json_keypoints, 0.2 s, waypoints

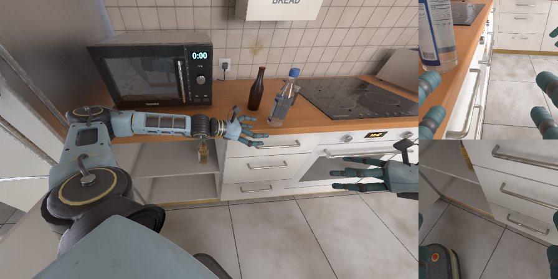R 561 -98 883, 7 77 -63, 94 -25 -21, 112, tips 19 -66 131, 19 66 131, -19 66 131, -19 -66 131. L 549 184 900, 74 -63 -21, -65 -76 0, 84, tips 19 50 131, 19 -50 131, -19 -50 131, -19 50 131. Head 40 43. Camera 116 54 1241, 56 47 -68, 65 -76 0
{"right": {"points": [552.8, -191.1, 958.7, 499.0, -81.4, 897.0, 623.4, -115.0, 869.6], "thumb": [18.6, -65.8, 131.2], "index": [18.6, 65.7, 131.2], "middle": [-18.6, 65.7, 131.2], "ring": [-18.6, -65.7, 131.2]}, "left": {"points": [459.9, 260.4, 925.2, 515.6, 145.0, 899.7, 582.8, 224.0, 899.5], "thumb": [18.8, 50.0, 131.2], "index": [18.6, -49.9, 131.2], "middle": [-18.6, -49.5, 131.3], "ring": [-18.6, 49.7, 131.3]}, "head": [0.704, 0.750]}

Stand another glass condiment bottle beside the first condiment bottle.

{"right": {"points": [552.7, -191.1, 958.7, 499.1, -81.4, 896.9, 623.5, -114.9, 869.7]}, "left": {"points": [493.7, 278.3, 964.6, 564.7, 171.2, 940.2, 620.6, 258.9, 939.7], "thumb": [18.8, 50.5, 131.2], "index": [18.6, -50.4, 131.1], "middle": [-18.6, -49.9, 131.2], "ring": [-18.6, 49.6, 131.2]}}
